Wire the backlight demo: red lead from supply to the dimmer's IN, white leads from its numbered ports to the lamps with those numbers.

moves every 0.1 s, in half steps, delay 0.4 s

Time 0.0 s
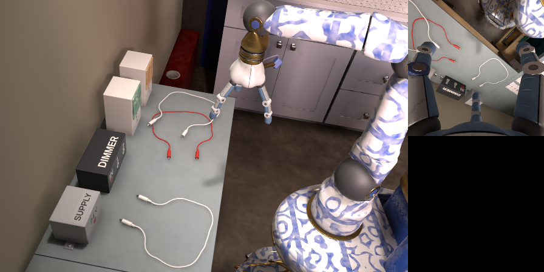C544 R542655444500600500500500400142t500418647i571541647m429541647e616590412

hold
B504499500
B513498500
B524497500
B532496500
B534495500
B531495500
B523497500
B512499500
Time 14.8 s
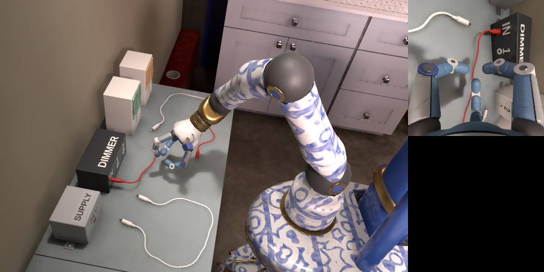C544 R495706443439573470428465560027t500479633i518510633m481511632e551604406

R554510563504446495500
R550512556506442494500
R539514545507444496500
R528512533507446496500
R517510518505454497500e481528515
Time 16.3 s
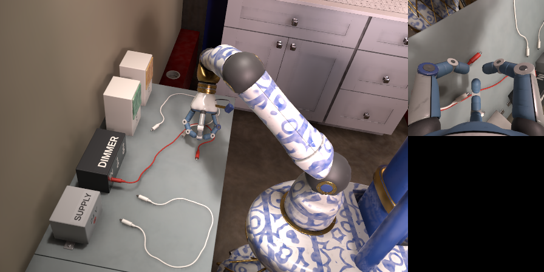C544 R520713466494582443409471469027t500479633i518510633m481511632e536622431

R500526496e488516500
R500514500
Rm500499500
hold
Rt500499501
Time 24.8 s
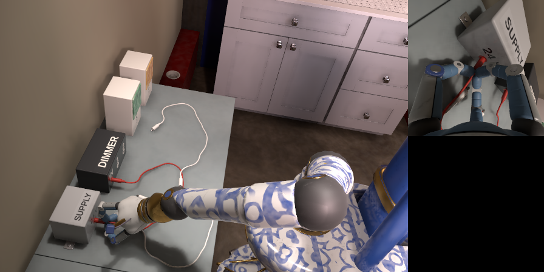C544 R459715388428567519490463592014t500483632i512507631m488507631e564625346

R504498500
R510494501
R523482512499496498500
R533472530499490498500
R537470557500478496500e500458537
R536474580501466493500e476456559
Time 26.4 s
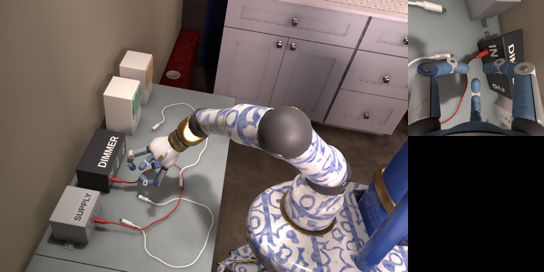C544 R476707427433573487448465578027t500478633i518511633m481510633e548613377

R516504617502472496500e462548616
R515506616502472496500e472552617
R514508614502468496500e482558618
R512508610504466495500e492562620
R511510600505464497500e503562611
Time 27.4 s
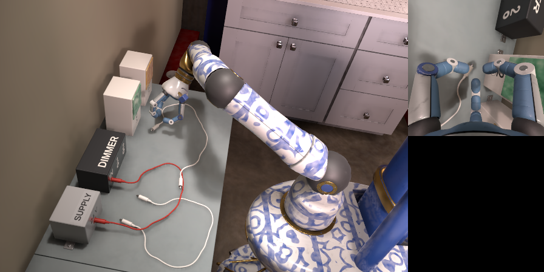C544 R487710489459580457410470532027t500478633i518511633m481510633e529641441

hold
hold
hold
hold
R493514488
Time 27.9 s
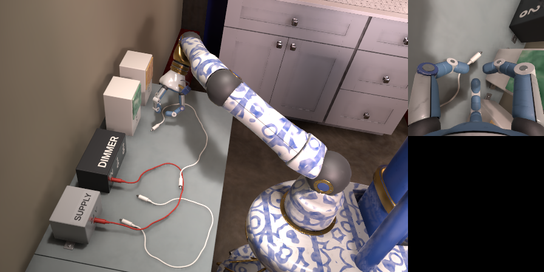C544 R487711494468582453405472515027t500478633i518511633m481510633e530645447

R487528477
R486538476
R491542480
R494536490
R498526497
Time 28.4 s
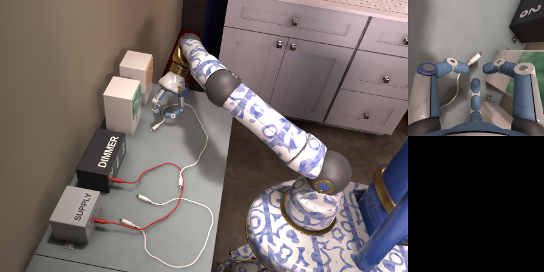C544 R486714492468582453405471515027t500478633i518511633m481510633e529646445

R500512500
hold
hold
R500508500498500501500t500506500i496497500m504498500
R500514500
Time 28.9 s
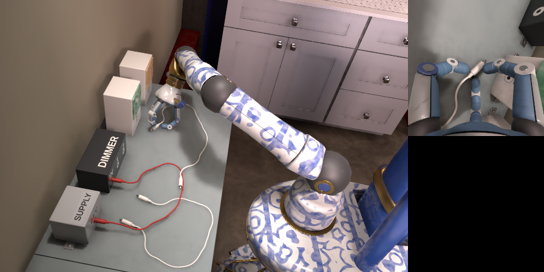C544 R484722489468582453405471515027t500479633i518511633m481511632e527648444

R497514499i496497500m504497500
Rt500504500i495497499m503496500
Rt500503501i495498500m503496501
Rt500503501i495498500m503496501
Rt500504500i496498500m503496500
Rt500499500i501500500m503496500
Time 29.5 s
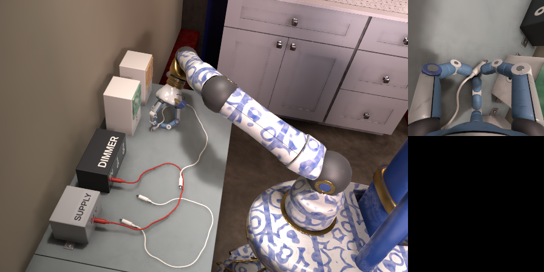C544 R484722490468582453405472515017t500485632i514508633m486510632e527649444

Rt500501499i498498498m502497498
R499508498t500503498i495496497m504496497
R499500498i495497497
R499492498e498502497
R499482498i498499500
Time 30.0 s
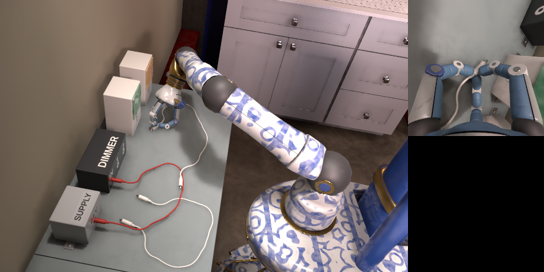C544 R484723490467582453406471515010t500487632i512507633m490507633e527649444

R500474500t500504498i499499501m504497497
R500468500500504500500i497498499m505496497
R502464499498514501500t500505498i496498498m505496496
R504460495497528502500t500505497i495497497m506495495
R506460494496542505500m506495496
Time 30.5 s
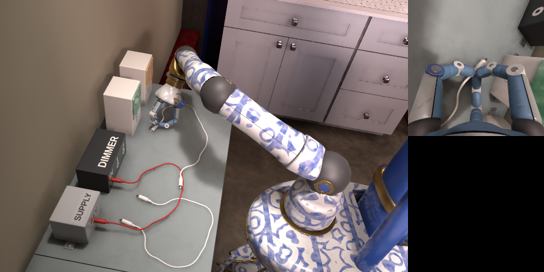C544 R484720489467582453405471515005t500489632i508504630m491506632e527648443

R508466491494554506500t500505497i496498498m507495495e504448450
R510476490494560506500t500506496i495497497m508494494e503450441
R509488488495562507500t500507495i494497496m509493492e505452435
R506498487497562506500t500508495i493496495m510493492e506458434
R502510487497562506500e504468434
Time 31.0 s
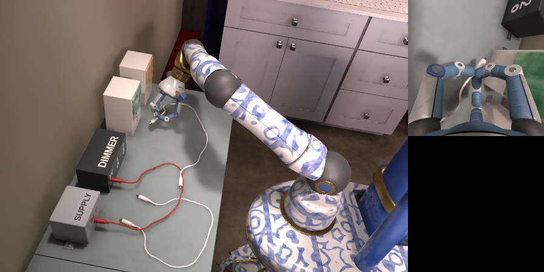C544 R484711489454580460413469539002t500490632i505503629m492506632e529636435

R498520488498560508500e501478433
R493526492499556507500e498486436
R488528495501550506500e495498443
R485526497502536503500
R481524499501520502500
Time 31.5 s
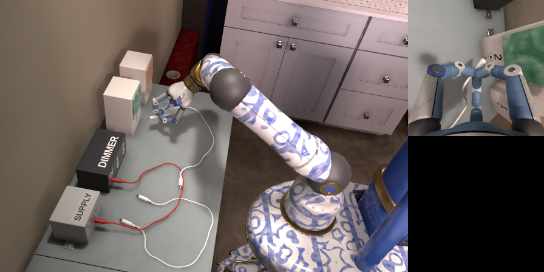C544 R485709487433574490451467581001t500490632i505503629m492506633e530626418

R487516501501508502500i495497497m509493493
Rt500506496i496498498m508494494
hold
R500500500500500500500
R497498499
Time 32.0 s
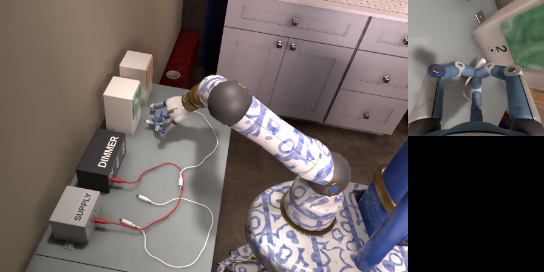C544 R481716486431571513482465592001t500490632i505503629m492506633e528628409

R488496500501504502500
R480494502503508505500
R479496503502508503500
R482498501
R486500503
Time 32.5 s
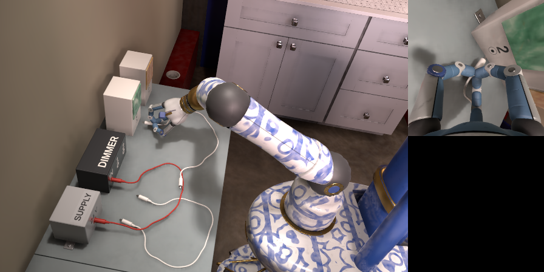C544 R481716486430570514483465592001t500490633i505503630m492506633e528628409

R489500501
R494498501
Rt500507496i495497497m509493493
Rt500508495i494496496m510493492
Rt500509494i493496495m511492491
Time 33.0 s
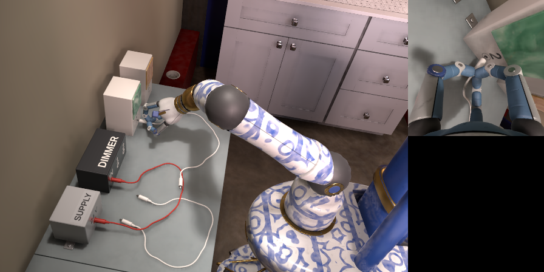C544 R476716487430569518487464592001t500490632i505503630m492506633e527629408

R496500500
R492502502501500502500
R489502501500500504500
R485502502
R482502501
R480502502501500502500
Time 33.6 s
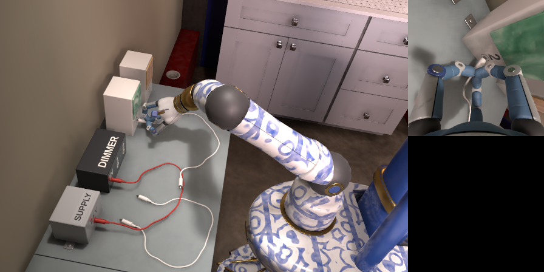C544 R475716487430569518487463592001t500490633i505503630m492506633e527629408

R483502503
hold
R485504502
R491502500
R497502502
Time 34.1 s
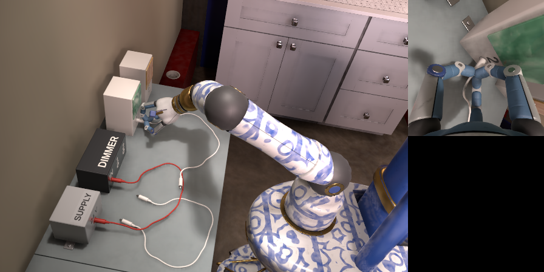C544 R474716487428567518488463592001t500490632i505503629m492506633e527630408

R501500502
R503500501
R503500501
hold
Rt500506496i496497497m508494493
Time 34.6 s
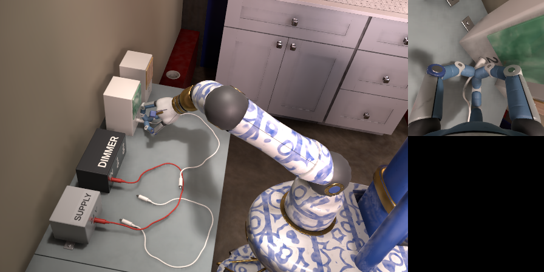C544 R474716487428567518488463592001t500490632i505503630m492506633e527629408

Rt500507496i495497497
Rm509493493
R503500501t500503497i499500499m504496495
Rt500495499i507504501m496501498
R503500501t500489500i513507502m490504499
Rt500488500i513507502m489505500
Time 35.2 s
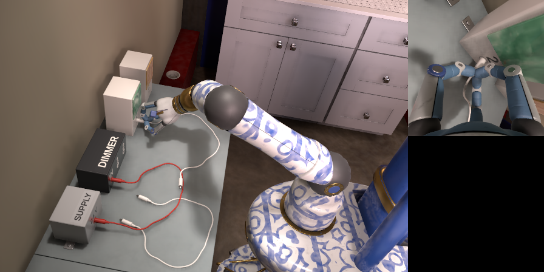C544 R474716488428567518488463592001t500490633i505503630m492506633e527629408

Ri509505502
Rt500497500m496502501
hold
hold
R504498500
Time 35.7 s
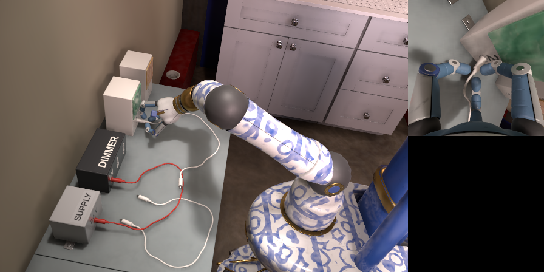C544 R475716488428567518488463592025t500479632i517510632m483510632e527629408

R510496497500498500500
R520484491500494500500e506488499
R531472485499486498500e513478499
R537470477498470497500
R540474468499454494500
R541478458499444494500
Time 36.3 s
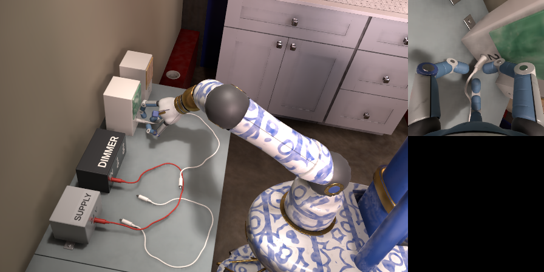C544 R477714487428567517487463592027t500478633i519510633m481511633e528628408

R540482450499440494500
R539486443501440493500e505494518
R537490440501442493500e502498508
R537496435501442493500e502498503
R537498435502442492500e503498498
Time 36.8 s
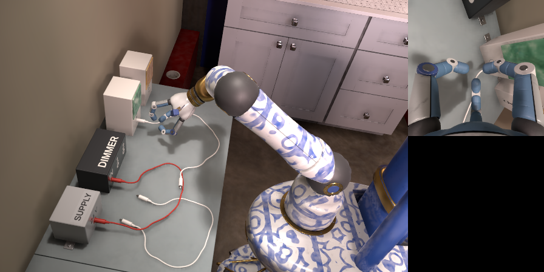C544 R487708476430571488450464579027t500478633i519510633m481511633e532622414

R534500435503442494500e500498491
R531504434503442494500e499500487
R530506435504440495500e497502483
R526508437504438495500e495504480
R522510442504438495500e493506479
